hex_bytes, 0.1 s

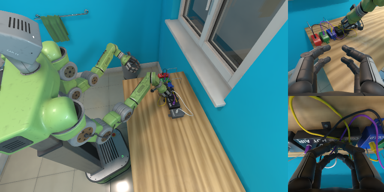R 172 856 663, 57 81 9, -14 -1 99, 0, tips 18 -8 145, 18 6 144, -18 7 145, -18 -6 145. L -84 751 854, 77 54 -34, -40 0 -91, 28, tips 18 22 147, 18 -21 146, -18 -22 146, -18 22 146. Base. Camera 924, -3 80 60, 100 3 0

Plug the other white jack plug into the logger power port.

800800800800800800D9A8007EB8088008248078008228058007E2807800800800800800800C7A800800800800800800800800800800800800800800800
